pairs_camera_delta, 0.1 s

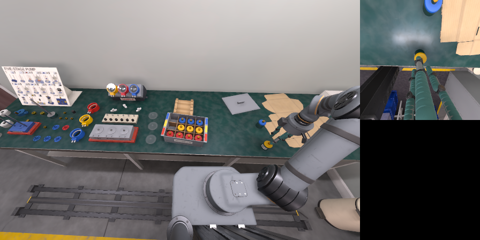R 562 118 716, -1 59 81, 72 -56 42, 36. Base. Head 0 54. Camera 764, 0 -58 -81

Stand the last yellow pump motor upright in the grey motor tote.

position x=+3 y=+7 z=+8 rotation rx=+0.0 ry=+0.4 rz=-0.3 | head pan=-0.1 tilt=+0.0
